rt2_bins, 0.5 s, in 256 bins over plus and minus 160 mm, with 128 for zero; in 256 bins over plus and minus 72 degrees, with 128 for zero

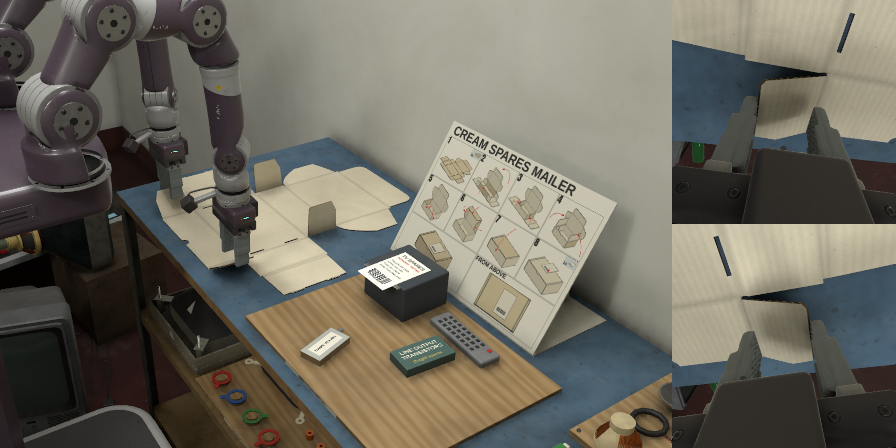R 363 -148 810, 0 6 -100, 0 -100 -6, 47. L 363 174 810, 0 -6 -100, 1 -100 6, 47. Base. Camera -222 -1404 1673, 48 72 -50, 84 -55 1

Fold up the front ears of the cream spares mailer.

0 128 174 154 139 128 128 132 129 82 153 117 128 128 132 128 128 128
